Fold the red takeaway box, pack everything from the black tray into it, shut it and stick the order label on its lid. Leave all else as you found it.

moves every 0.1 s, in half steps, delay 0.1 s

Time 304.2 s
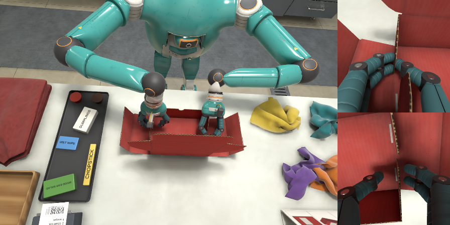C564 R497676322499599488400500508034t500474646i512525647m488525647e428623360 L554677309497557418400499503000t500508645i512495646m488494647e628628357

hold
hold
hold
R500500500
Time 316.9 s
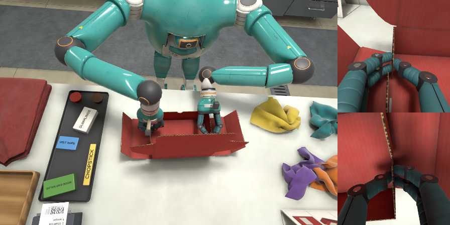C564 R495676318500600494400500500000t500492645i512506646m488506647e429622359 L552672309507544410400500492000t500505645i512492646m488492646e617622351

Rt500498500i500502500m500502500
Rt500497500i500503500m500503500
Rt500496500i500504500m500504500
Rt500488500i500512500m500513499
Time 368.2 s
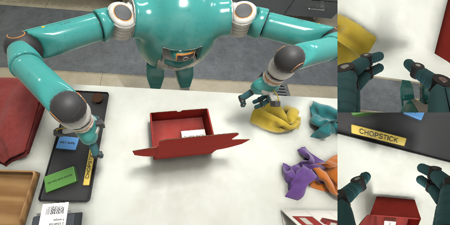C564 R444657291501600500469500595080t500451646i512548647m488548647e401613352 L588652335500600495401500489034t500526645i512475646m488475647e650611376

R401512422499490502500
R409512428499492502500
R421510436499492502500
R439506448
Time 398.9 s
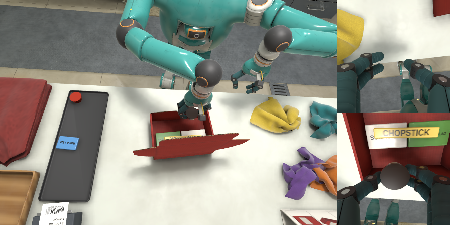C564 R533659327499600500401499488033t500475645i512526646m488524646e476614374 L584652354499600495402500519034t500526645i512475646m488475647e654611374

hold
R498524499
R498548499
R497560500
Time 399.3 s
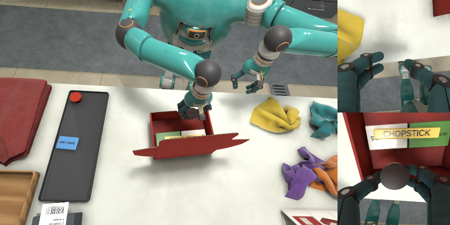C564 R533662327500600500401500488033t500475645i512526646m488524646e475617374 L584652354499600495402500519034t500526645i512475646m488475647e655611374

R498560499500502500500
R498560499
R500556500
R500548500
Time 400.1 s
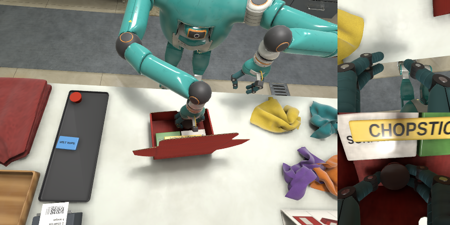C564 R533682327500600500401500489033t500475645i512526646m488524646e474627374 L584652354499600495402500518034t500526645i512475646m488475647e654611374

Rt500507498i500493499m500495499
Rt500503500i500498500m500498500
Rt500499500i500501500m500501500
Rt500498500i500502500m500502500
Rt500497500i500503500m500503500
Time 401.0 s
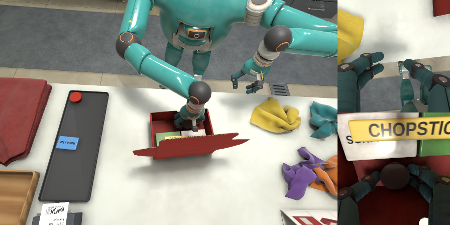C564 R533682327500600500401500489053t500465646i512535647m488534647e473627374 L584652354499600495402500519034t500526645i512475646m488475647e654611374

hold
R500496500
R500472500
R500442500
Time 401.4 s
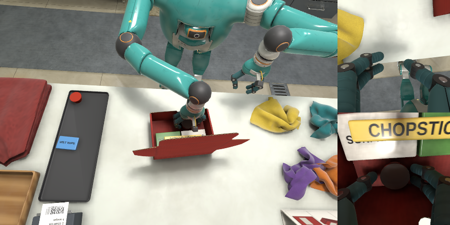C564 R533681327500600500401500489057t500463646i512536647m488536647e474626374 L584652354499600495402500519034t500526645i512475646m488475647e654611374

R496410502
R483396504500504500500
R441422513500512500500
R400462522501520498500
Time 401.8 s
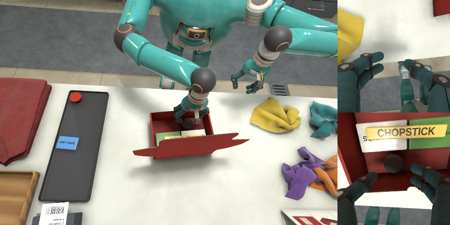C564 R530662328500600499400500491057t500462646i512536647m488536647e469616375 L584652354499600495402500519034t500526645i512475646m488475647e655611374

R375490527503526500500
R369498528502528501500
R370502529502528501500
R370502529500526500500
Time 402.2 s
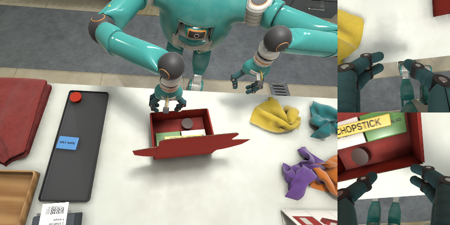C564 R502659333500600499401500511057t500462646i512536647m488536647e444617384 L584652354499600495402500519034t500526645i512475646m488475647e655611374

R370502526500526500500
R370502526503526500500
R372502528503526500500
R370502529502528501500
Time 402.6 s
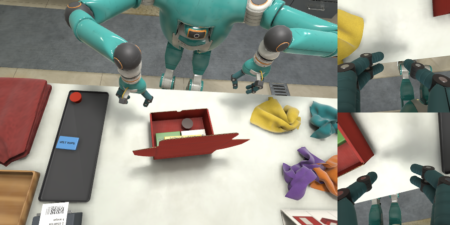C564 R469660340500600500406500534057t500462646i512536647m488536647e425617399 L584652354499600495402500519034t500526645i512475646m488475647e655611374

R370502529500528500500
R372502528500526500500
R369502528502526501500
R370502526502526501500
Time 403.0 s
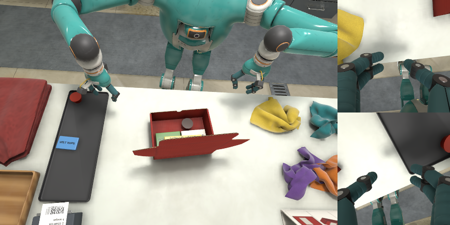C564 R444660345501600500414501550057t500462646i512536647m488536647e414615415 L584652354499600495402500519034t500526645i512475646m488475647e655611374

R380502527499524502500
R390502525499524502500
R416500518500518500500
R443500512502512501500e496492517
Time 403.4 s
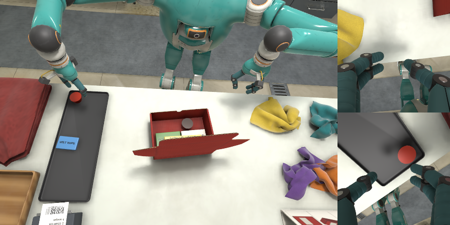C564 R417661351501600500425501566057t500462646i512536647m488536647e409614425 L584652354499600495402500519034t500526645i512475646m488475647e655611374

R471500507e499488507
Re500494503
R500498500
hold
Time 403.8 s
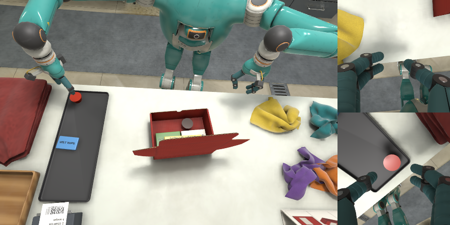C564 R413660352500600500427500568057t500462646i512536647m488536647e409613426 L584652354499600495402500519034t500526645i512475646m488475647e654612374

hold
hold
R501502498
hold
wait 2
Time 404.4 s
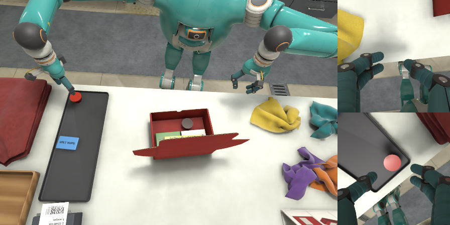C564 R413661352500600500427500568057t500462646i512536647m488536647e409613426 L584652354499600495402500518034t500526645i512475646m488475647e654612374

R516522487t500496500i500504500m500504500
R532546475
R532558475
R525558479
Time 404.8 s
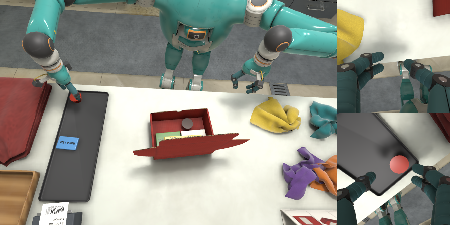C564 R418669348500600501427500568064t500459646i512540647m488540647e410616422 L584652353499600495402500518034t500526645i512475646m488475647e654612374

R515552489
R505540497
R505522494
R512508489
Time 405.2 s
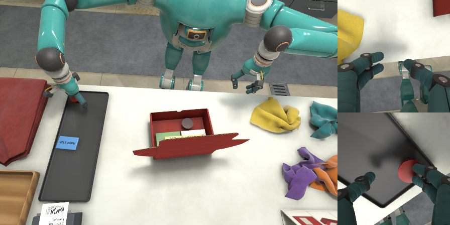C564 R421677346500600501427499568065t500459646i512541646m488541646e411619421 L584652354499600495402500519034t500526645i512475646m488475647e654612374

R516508485498500499500
R516506485
R512500489m500497501
R504490495i500497500
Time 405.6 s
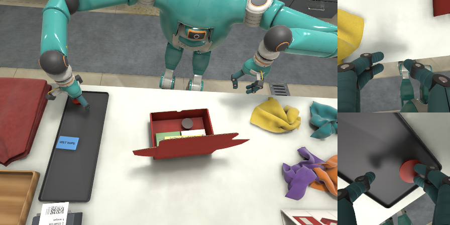C564 R424677344499600501427499568066t500459646i512542647m488542646e412620418 L584652354499600495402500519034t500526645i512475646m488475647e654612374

R489476509
R476466522i500499500m500499500
R474468525
R476476522m500501500
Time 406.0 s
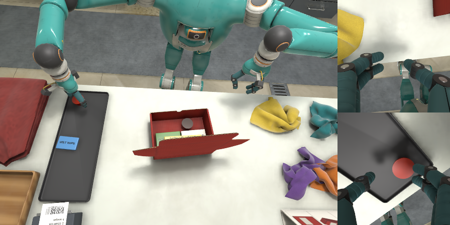C564 R420671347500600500427500568064t500459646i512540647m488540647e410617422 L584652354499600495402500519034t500526645i512475646m488475647e654612374

R486486514i500501500
hold
hold
hold
R504528495t500497500i500503500m500503500
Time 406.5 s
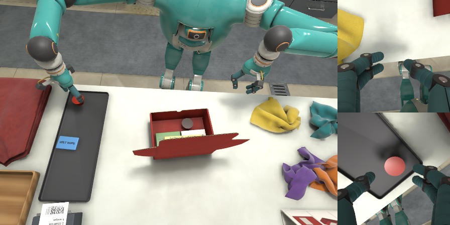C564 R418669349500600500427500568065t500459646i512541646m488540647e410616424 L584652354499600495402500518034t500526645i512475646m488475647e654612374

R508554494
R507560495
R503552497
R501530498t500499500
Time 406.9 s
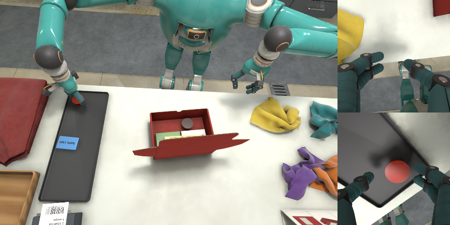C564 R419681348500600500427500568070t500456646i512543646m488543647e410620423 L584652354499600495402500519034t500526645i512475646m488475647e654612374

hold
R500500500
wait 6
Rt500508500i500492500m500492500
Rt500512500i500488500m500488500
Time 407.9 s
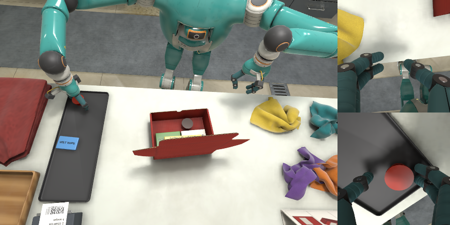C564 R419682348500600500427500568070t500456646i512543646m488543647e410621423 L584652354499600495402500519034t500526645i512475646m488475647e654612374

Rt500512500i500488500m500488500
Rt500512500i500488500m500488500
Rt500512500i500488500m500487500
Rt500503499i500498500m500497499
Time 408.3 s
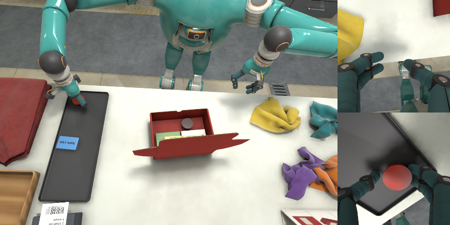C564 R419682348500600500427500568037t500473646i512527647m488527647e410621423 L584652354499600495402500519034t500526645i512475646m488475647e654612374

Rt500507498i500495499m500494498
Rt500513496i500491497m500491497
Rt500515495i500489497m500489497
Ri500489497m500489497
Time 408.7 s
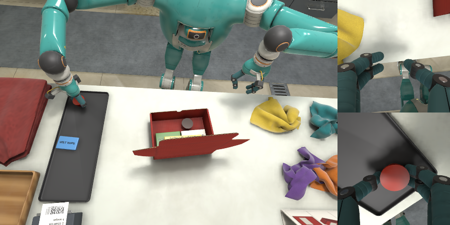C564 R419682348500600500427500568034t500475645i512526646m488525646e410621423 L584652354499600495402500519034t500526645i512475646m488475647e654612374

R499484502t500514496i500488497m500487497
R499460502
R506436500
R514422496500496500500
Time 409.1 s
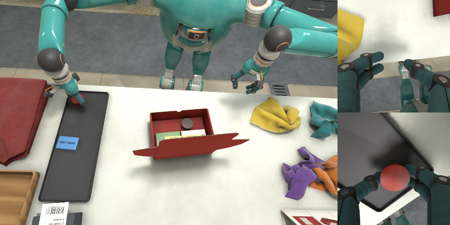C564 R419676348500600500427500568033t500475645i512525646m488525646e410618423 L584652354499600495402500519034t500526645i512475646m488475647e654612374

R540430490500490500500
R578450479500480500500
R603470472502472501500e524494450
R611482468502470501500e531494445
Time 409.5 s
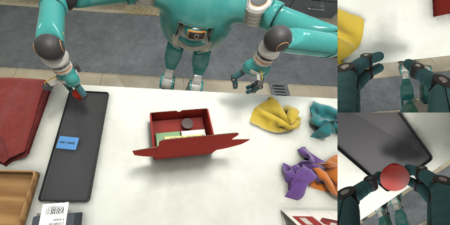C564 R431663345500600499420500560033t500475645i512525646m488524646e414616415 L584652354499600495402500518034t500526645i512475646m488475647e654611374

R615488469501470498500
R614490471501472498500
R615486469500470500500
R615486469500470500500
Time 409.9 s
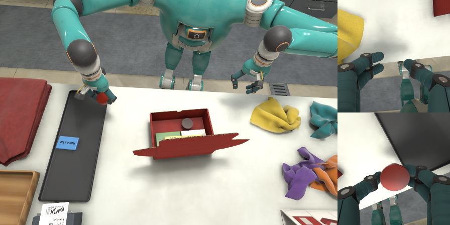C564 R456660338500600500408500540033t500475645i512525646m488524646e423616401 L584652354499600495402500519034t500526645i512475646m488475647e654611374

R615488469498470499500
R612492469498470499500
R614496471500470500500
R617500473500470500500
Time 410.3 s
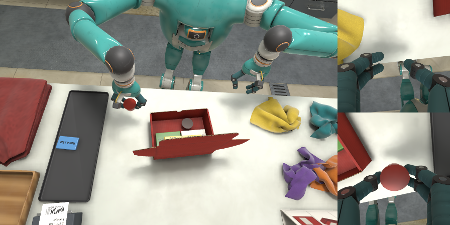C564 R485657331500600500401500514033t500475645i512525646m488524646e439616387 L584652354499600495402500519034t500526645i512475646m488475647e654611374

R613504475498470499500
R603504477498472499500
R589504481500478500500
R567504486500484500500
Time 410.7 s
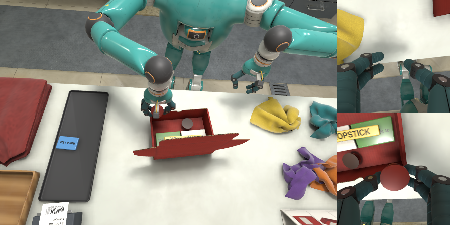C564 R506658326500600500400500495033t500475645i512525646m488524646e457616378 L584652354499600495402500519034t500526645i512475646m488475647e654611374

R541504492498490499500
R515500497
hold
R498500499500500500500
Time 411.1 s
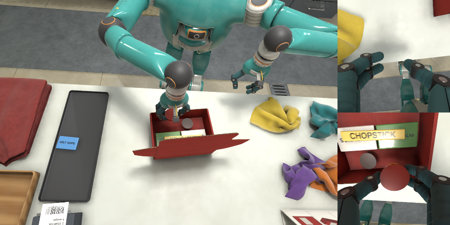C564 R514658325500600500401500489033t500475645i512525646m488524646e461616377 L584652354499600495402500519034t500526645i512475646m488475647e654611374

hold
R500500500
R500512500
R500534500
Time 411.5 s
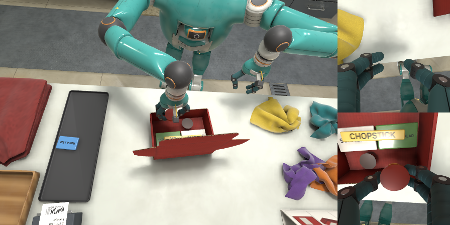C564 R514659325500600500401500489033t500475645i512525646m488524646e461616376 L584652354499600495402500519034t500526645i512475646m488475647e654611374

R500554500
R503560500
R503560500
R500558500
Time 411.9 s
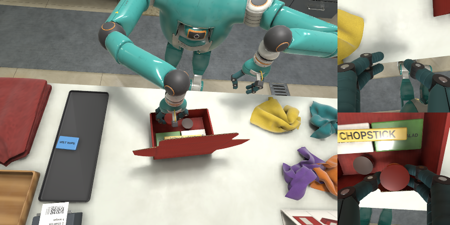C564 R514670325500600500401500489033t500475645i512525646m488524646e460623376 L584652354499600495402500519034t500526645i512475646m488475647e654611374

R500552500
R498544499
R500532500
R500514500
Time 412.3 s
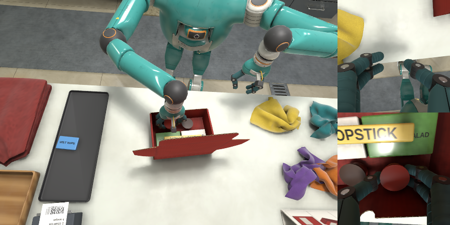C564 R514681325500600500401500489033t500475645i512525646m488524646e460628377 L584652354499600495402500519034t500526645i512475646m488475647e654611374

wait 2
Rt500507498i500494499m500494499
Rt500501500i500499500m500499500
Rt500499500i500501500m500501500
Rt500498500i500503500m500503500
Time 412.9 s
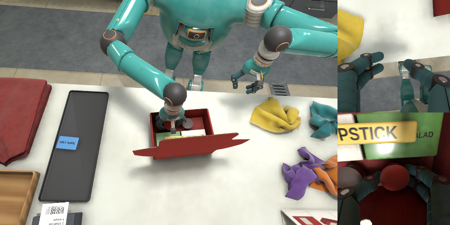C564 R514682325500600500401500489036t500473645i512526647m488525647e460628377 L584652354499600495402500519034t500526645i512475646m488475647e654611374

Rt500497500i500504500m500504500
Rt500492500i500508500m500509500
Rt500490500i500509500m500510500
hold
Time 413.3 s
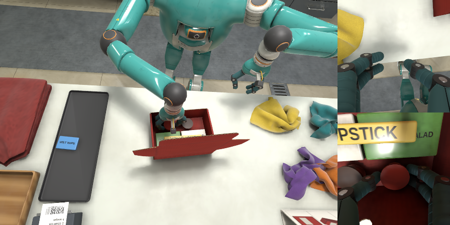C564 R514682325500600500401500489050t500466645i512533647m488533647e460628377 L584652354499600495402500519034t500526645i512475646m488475647e654611374

Rm500504500
hold
R500486500
R500458500
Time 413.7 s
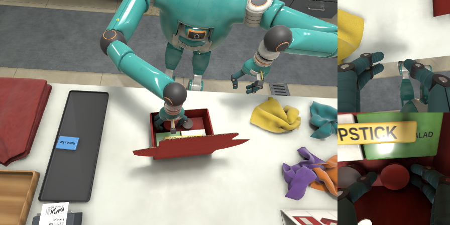C564 R514681325500600500401500489058t500462645i512537647m488537647e460628377 L584652354499600495402500519034t500526645i512475646m488475647e654611374

R499426502
R495398503500502500500
R467408511500520500500
R421442522502546501500
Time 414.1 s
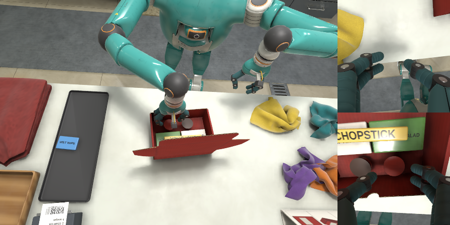C564 R511662325500600499400500496058t500462645i512537647m488537647e458618377 L584652354499600495402500519034t500526645i512475646m488475647e654611374

R386478532503564500500
R374496534501572498500
R374502534501574498500
R375504536500572500500e412496567
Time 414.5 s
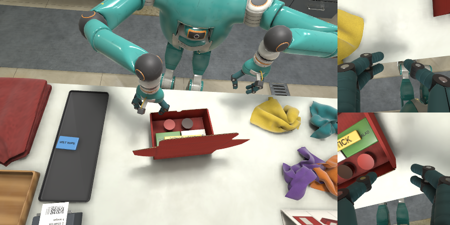C564 R488659332500600500409501540058t500462645i512537647m488537647e436617389 L584652354499600495402500519034t500526645i512475646m488475647e654611374

R375504536502572501500e419490573
R374504534503574500500
R374504534501574498500
R374504534500574500500
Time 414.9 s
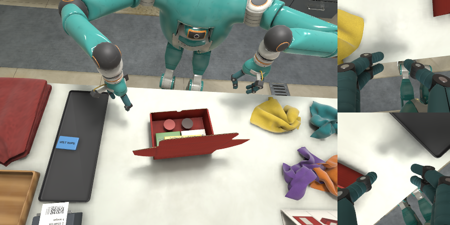C564 R460660339500600500445500583058t500462645i512537647m488537647e420616405 L584652354499600495402500519034t500526645i512475646m488475647e654611374

R374504534500572500500
R374504534501572498500
R378502533501570498500
R386502532500566500500
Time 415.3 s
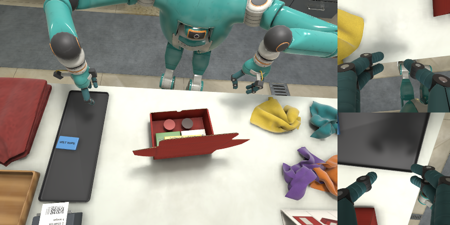C564 R431661347501600500498500600058t500462645i512537647m488537647e411614420 L584652354499600495402500519034t500526645i512475646m488475647e654611374

R404502526502556501500
R431502520502540501500
R458502512500524500500
R483500504499510502500
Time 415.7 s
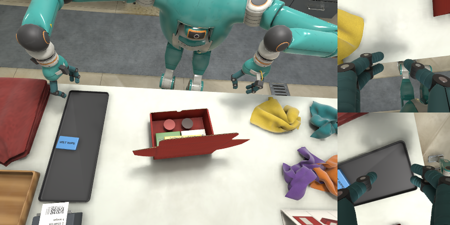C564 R413662352501600500535500594058t500462645i512537647m488537647e409613427 L584652354499600495402500518034t500526645i512475646m488475647e654611374

R497500500
hold
hold
B501498502
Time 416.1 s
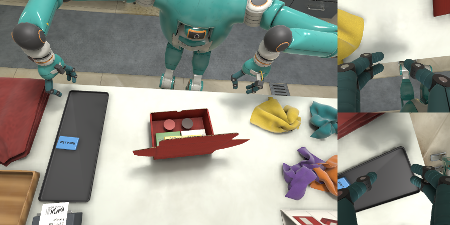C564 R412662352500600500537500593058t500462645i512537647m488537647e409613427 L584652354499600495402500518034t500526645i512475646m488475647e654611374

B503494507
B505488514
B508481520
B510476526
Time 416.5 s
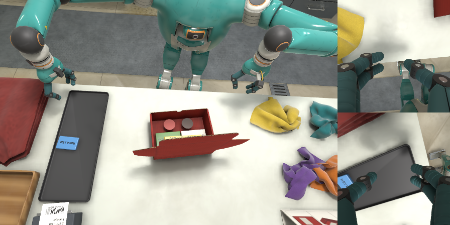C564 R411661344500600500533500595058t500462645i512537647m488537647e405613421 L583652354499600495401500514034t500526645i512475646m488475647e653611377

B512472531
B513469535
B514468536
B514467537
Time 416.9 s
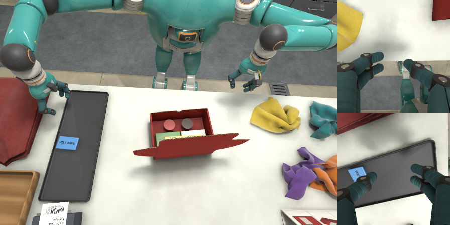C564 R410662329500600500523500597058t500462645i512537647m488537647e396613403 L580652355499600495400500504034t500526645i512475646m488475647e647611385

B514468536
B513470534
B512473530
B510477526
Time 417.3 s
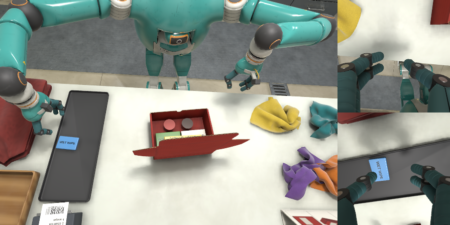C564 R411662310500600500512500599058t500462645i512537647m488537647e390613384 L577652355500600495400500493034t500526645i512475646m488475647e641611393

B507483520
B504489513
B502495505
hold
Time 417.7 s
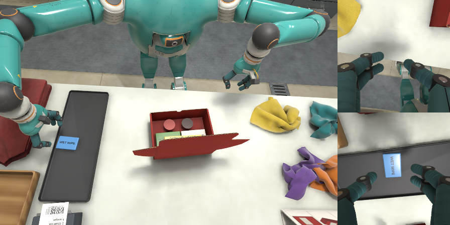C564 R411662305500600500509500600058t500462645i512537647m488537647e388613376 L576652355500600495401500489034t500526645i512475646m488475647e638611396

hold
hold
hold
R505520497t500497500i500503500m500502500
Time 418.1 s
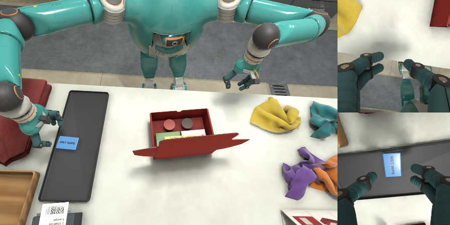C564 R412662305500600500509500600058t500462645i512537647m488537647e388613376 L576652356500600495401500490034t500526645i512475646m488475647e638611395

R512542495500498500500t500492500i500508500m500508500
R515556494
R514560493500498500500
R510558495
